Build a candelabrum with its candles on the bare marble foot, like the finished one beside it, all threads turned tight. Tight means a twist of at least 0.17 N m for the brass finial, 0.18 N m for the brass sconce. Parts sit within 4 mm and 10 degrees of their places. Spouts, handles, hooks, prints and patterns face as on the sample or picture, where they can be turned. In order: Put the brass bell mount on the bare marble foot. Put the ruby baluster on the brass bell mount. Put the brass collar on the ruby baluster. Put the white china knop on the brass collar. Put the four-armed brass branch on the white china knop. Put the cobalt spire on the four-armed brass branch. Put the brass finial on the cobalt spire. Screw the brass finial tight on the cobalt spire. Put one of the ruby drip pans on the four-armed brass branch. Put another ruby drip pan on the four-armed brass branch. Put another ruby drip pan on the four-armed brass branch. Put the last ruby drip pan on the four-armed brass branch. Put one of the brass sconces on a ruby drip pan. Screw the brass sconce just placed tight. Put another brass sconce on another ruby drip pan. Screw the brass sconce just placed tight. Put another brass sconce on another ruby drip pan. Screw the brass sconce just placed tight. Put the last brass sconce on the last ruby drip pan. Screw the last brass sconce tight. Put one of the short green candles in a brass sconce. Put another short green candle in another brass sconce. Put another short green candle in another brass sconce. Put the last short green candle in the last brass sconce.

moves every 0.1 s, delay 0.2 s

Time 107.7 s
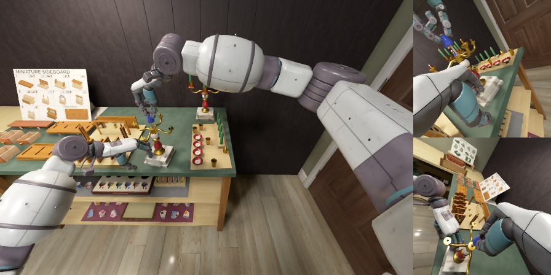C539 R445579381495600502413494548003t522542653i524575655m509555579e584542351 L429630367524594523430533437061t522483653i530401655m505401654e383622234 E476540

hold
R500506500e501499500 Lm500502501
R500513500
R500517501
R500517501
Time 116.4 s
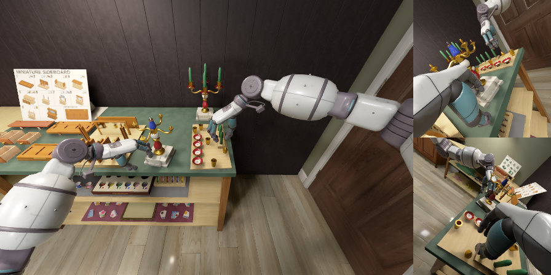C539 R519615388500600500400500491028t521534653i534582655m509583654e633555326 L429630367526593526431536437061t522483653i530401655m505401654e383624233 E476540

R506508503 Lm501507502
hold
R499502502
hold
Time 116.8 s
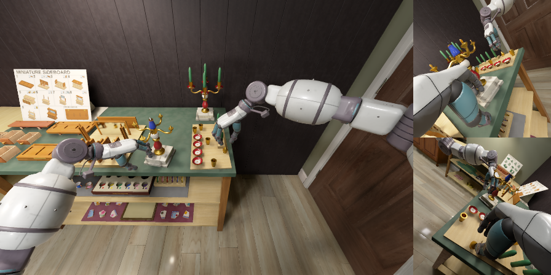C539 R524620388500600500400500491028t521534653i534582655m509583654e635556324 L429630367526593526431536437061t522483653i530401655m506401654e383624233 E476540

hold
hold
R499502503
hold
R499503503
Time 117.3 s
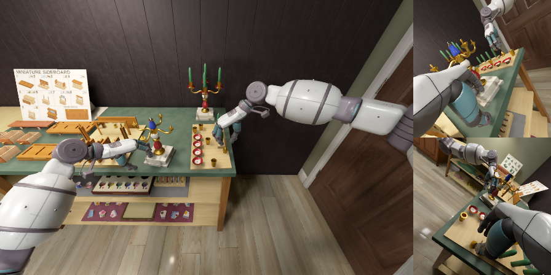C539 R524620388500600500400500491028t521534653i534582655m509583654e635556324 L429630367526593526431536437061t522483653i530401655m506401655e383624233 E476540

Lm499506501
hold
hold
R499511503e499499501
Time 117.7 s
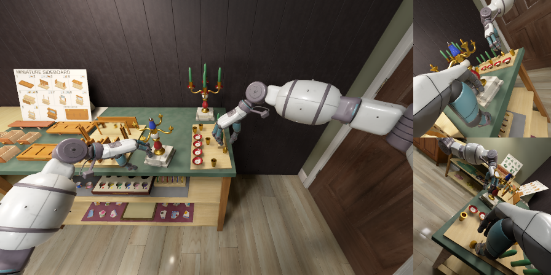C539 R524620388500600500400500491028t521534653i534582655m509583654e635556324 L429630367526593526431536437061t522483653i530401655m506401655e383624233 E476540

R499521504 Lm500506501
R500528503
R500529502
R499525502500499500500
R499520502
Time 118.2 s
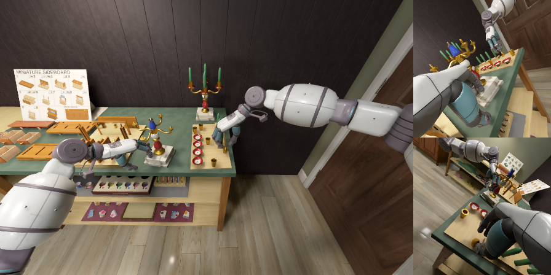C539 R524627389500600500400500491028t521534653i534582655m509583654e635557324 L429630367526593526431536437061t522483653i530401655m506401654e383624233 E476540

R499512502
hold
hold
Rt500501500i500498500m500498500
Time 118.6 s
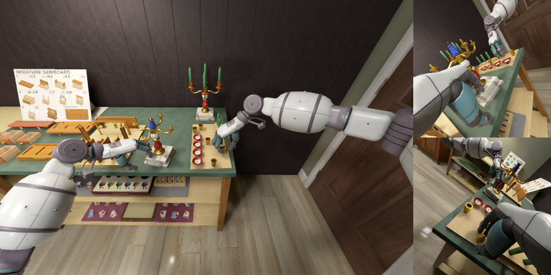C539 R524634389500600500400500490028t521534653i534582655m509583654e634560324 L429630367526593526431536437061t522483653i530401655m506401654e383624233 E476540

Rt500505500i500495500m500495500
hold
Rt500504500i500495500m500495500
Rt500499500i500495500m500495500
